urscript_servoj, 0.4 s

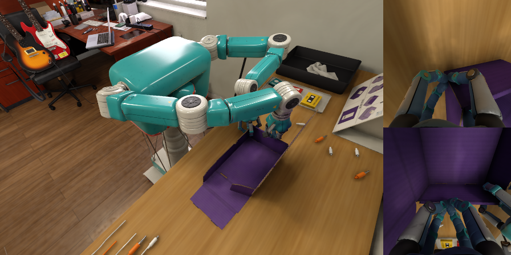R joints 106 5 -75 42 100 -83 -75, 532 106 91, 4 16 -99, -69 72 9, 0, tips 0 -5 123, 8 0 125, 0 6 124, -8 0 124. L joints 90 51 -82 124 -109 75 137, 428 113 25, 32 -9 -94, 72 67 18, 3, tips 0 10 117, 6 0 115, 0 -7 113, -14 0 119. Torso joints 319. Base. Camera 642 -446 672, -50 47 -73, 73 68 -6
servoj([1.8417, 0.0866, -1.3081, 0.7404, 1.7485, -1.4423, -1.3079]) # right
rq_move(255) # right
set_thumb([0.000, -0.005, 0.123]) # right
set_index([0.008, 0.000, 0.125]) # right
set_middle([0.000, 0.006, 0.124]) # right
set_ring([-0.008, 0.000, 0.124]) # right
servoj([1.5761, 0.8856, -1.4275, 2.1622, -1.9101, 1.3175, 2.3938]) # left
rq_move(249) # left
set_thumb([0.000, 0.010, 0.117]) # left
set_index([0.006, 0.000, 0.115]) # left
set_middle([0.000, -0.007, 0.113]) # left
set_ring([-0.014, 0.000, 0.119]) # left
set_torso([0.319])
set_base([0.000, 0.000, 0.0000])

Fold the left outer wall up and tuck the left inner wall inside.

servoj([1.8076, 0.0746, -1.3169, 0.7380, 1.7263, -1.4131, -1.3106]) # right
set_thumb([0.000, 0.016, 0.107]) # right
set_index([-0.024, 0.000, 0.098]) # right
set_middle([0.000, -0.024, 0.098]) # right
set_ring([0.024, 0.000, 0.098]) # right
servoj([1.5732, 0.8828, -1.4313, 2.1543, -1.9095, 1.3161, 2.3881]) # left
rq_move(254) # left
set_thumb([0.000, -0.008, 0.103]) # left
set_index([-0.017, 0.000, 0.095]) # left
set_middle([-0.001, 0.009, 0.100]) # left
set_ring([0.018, 0.000, 0.091]) # left
